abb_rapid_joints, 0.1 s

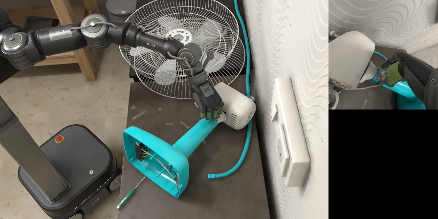R joints 94 27 -73 42 45 -54 40, 396 -663 103, -12 4 -99, -15 -99 -3, 15, tips 16 29 113, 18 70 113, 7 50 71, -12 46 63, -26 44 58. Torso joints 709. Camera -128 -1172 1102, 34 51 -79, 72 -69 -13
MoveAbsJ [94.3,27.2,-72.6,42.5,44.6,-54.4,39.8], vmax, fine, tool0;
g_MoveTo 14.6;
Set_thumb [15.6,29.2,112.8];
Set_index [18.2,70.3,113.1];
Set_middle [6.5,49.8,70.6];
Set_ring [-12.1,46.1,63.2];
Set_little [-26.0,43.9,57.9];
Set_torso [708.7];

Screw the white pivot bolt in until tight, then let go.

MoveAbsJ [100.9,25.8,-68.6,52.3,49.3,-44.6,16.9], vmax, fine, tool0;
g_MoveTo 14.7;
Set_thumb [15.8,29.3,112.9];
Set_index [18.0,70.3,113.7];
Set_middle [6.5,49.8,70.5];
Set_ring [-12.1,46.2,63.0];
Set_little [-26.0,43.4,57.8];
